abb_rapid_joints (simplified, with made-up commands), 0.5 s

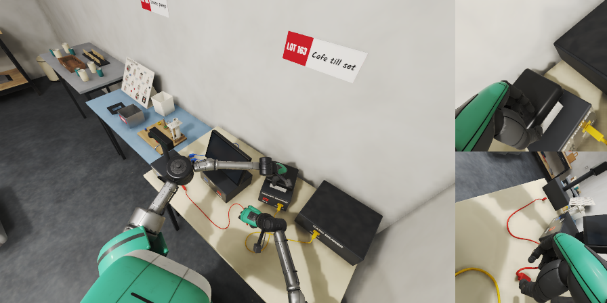R joints 95 8 -86 74 109 -57 -63, 499 170 58, 21 15 -97, -45 89 4, 18, tips 15 23 124, 15 70 125, 7 44 75, -10 40 66, -21 39 59. L joints 121 38 -109 72 -102 60 -129, 708 235 148, 3 -2 -100, -98 -20 -3, 14, tips 15 -26 125, 15 -68 125, 7 -43 74, -10 -40 66, -21 -39 60. Torso joints 180. Base. Camera 201 -104 963, 36 57 -74, 85 -52 2
T_ROB_R: MoveAbsJ [95.4,8.0,-86.3,74.0,108.9,-57.0,-63.0], v10, fine, tool0;
T_ROB_R: g_MoveTo 18.4;
T_ROB_R: Set_thumb [14.8,23.3,124.4];
T_ROB_R: Set_index [15.3,70.0,125.3];
T_ROB_R: Set_middle [6.5,43.6,74.6];
T_ROB_R: Set_ring [-9.6,40.0,66.2];
T_ROB_R: Set_little [-21.1,38.8,59.4];
T_ROB_L: MoveAbsJ [120.7,38.0,-109.3,71.9,-101.5,59.9,-128.7], v10, fine, tool0;
T_ROB_L: g_MoveTo 14.2;
T_ROB_L: Set_thumb [15.2,-26.3,124.5];
T_ROB_L: Set_index [15.4,-67.7,124.8];
T_ROB_L: Set_middle [6.6,-43.2,73.9];
T_ROB_L: Set_ring [-9.8,-40.2,66.0];
T_ROB_L: Set_little [-21.0,-38.8,59.7];
Set_torso [180.4];
Set_base [0.0,0.0,0.0];

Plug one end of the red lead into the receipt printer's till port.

T_ROB_R: MoveAbsJ [94.0,15.1,-89.8,85.6,95.2,-37.3,-67.2], v100, fine, tool0;
T_ROB_R: Set_thumb [15.0,22.9,124.3];
T_ROB_R: Set_index [15.2,69.9,125.3];
T_ROB_R: Set_middle [6.5,43.5,74.1];
T_ROB_R: Set_ring [-9.7,40.3,66.1];
T_ROB_R: Set_little [-21.1,39.3,59.2];
T_ROB_L: MoveAbsJ [118.9,36.9,-109.8,69.7,-100.1,60.1,-130.3], v30, fine, tool0;
T_ROB_L: g_MoveTo 20.2;
T_ROB_L: Set_thumb [15.1,-26.3,124.5];
T_ROB_L: Set_index [13.4,-80.3,127.6];
T_ROB_L: Set_middle [6.5,-42.8,73.5];
T_ROB_L: Set_ring [-9.8,-40.3,65.8];
T_ROB_L: Set_little [-21.6,-38.6,59.7];
Set_torso [178.9];
Set_base [0.0,0.1,0.0];
